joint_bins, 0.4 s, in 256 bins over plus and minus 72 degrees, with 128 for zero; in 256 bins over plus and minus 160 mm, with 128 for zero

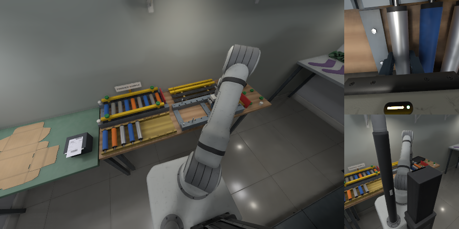R joints 40 47 95 0 38 -43, 503 -368 38, 0 0 -100, 6 -100 0, 31. Torso joints 522. Base. Camera -4 129 740, 59 -17 -79, -28 -96 0

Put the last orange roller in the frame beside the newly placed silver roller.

128 128 128 128 128 128 97 128 128 128 128
